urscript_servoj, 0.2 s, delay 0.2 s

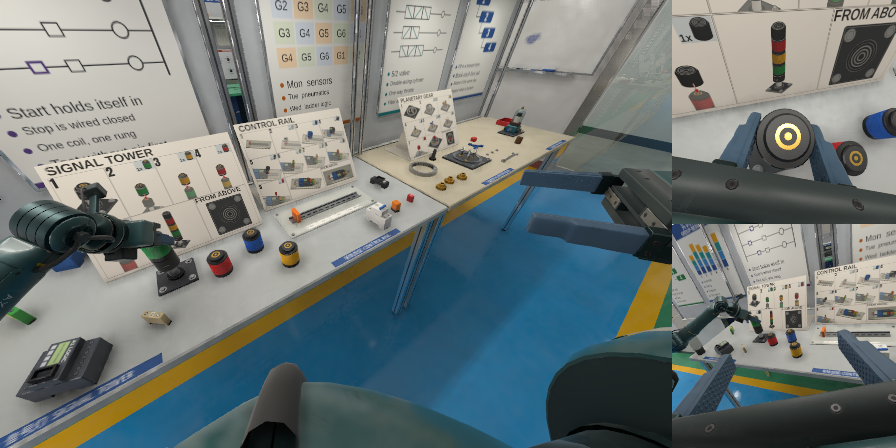R joints -44 47 80 140 -45 60 -32, 284 -294 343, 65 74 -15, 75 -66 -4, 110. L joints 37 52 -28 108 -136 78 31, 559 323 121, 63 -1 -77, -1 -100 1, 49. Torso joints 352. Base. Camera 112 -17 489, 75 -15 -64, -19 -98 0
servoj([-0.7631, 0.8267, 1.3954, 2.4459, -0.7792, 1.0412, -0.5544]) # right
rq_move(0) # right
servoj([0.6401, 0.9066, -0.4879, 1.8769, -2.3706, 1.3561, 0.5459]) # left
rq_move(141) # left
set_torso([0.352])
set_base([0.000, 0.000, 0.0000])

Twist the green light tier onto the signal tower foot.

servoj([-0.7638, 0.8311, 1.3950, 2.4464, -0.7814, 1.0377, -0.5513]) # right
servoj([0.6658, 0.9814, -0.4635, 1.6597, -1.8185, 1.2135, -0.2854]) # left
rq_move(164) # left
